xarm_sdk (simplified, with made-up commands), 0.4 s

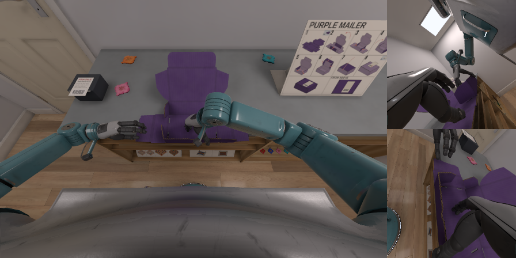R 371 -18 794, -19 -20 -96, 68 67 -28, 96, tips 16 -8 123, 21 106 124, 4 107 125. L 370 215 815, 13 -77 -63, -10 62 -78, 56, tips 15 -11 124, 22 -81 126, 4 -81 126. Base. Head 0 63. Camera 154 -1 1281, 45 0 -89, 0 -100 0
right.set_servo_cartesian([371.4, -18.5, 793.6, -163.9, 0.8, 134.8])
right.set_gripper_position(850)
right.move_thumb(15.7, -8.1, 122.6)
right.move_index(21.1, 105.6, 124.0)
right.move_middle(4.3, 106.5, 125.5)
left.set_servo_cartesian([369.8, 214.6, 815.1, -129.1, 0.4, -170.7])
left.set_gripper_position(492)
left.move_thumb(14.7, -10.6, 123.9)
left.move_index(21.8, -81.4, 126.4)
left.move_middle(3.7, -80.8, 125.9)
base.move(0.0, 0.0, 0.0)
head.move(0.0, 63.1)

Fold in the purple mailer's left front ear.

right.set_servo_cartesian([368.9, -18.9, 783.3, -161.1, 0.2, 135.3])
right.move_thumb(15.1, -7.4, 123.2)
right.move_index(21.0, 105.5, 124.0)
right.move_middle(6.2, 121.4, 122.4)
left.set_servo_cartesian([349.4, 240.4, 790.0, -116.6, -0.3, -160.1])
left.set_gripper_position(505)
left.move_thumb(14.7, -11.3, 123.9)
left.move_index(20.8, -83.1, 125.1)
left.move_middle(3.7, -83.3, 125.8)
base.move(0.0, 0.2, 0.0)
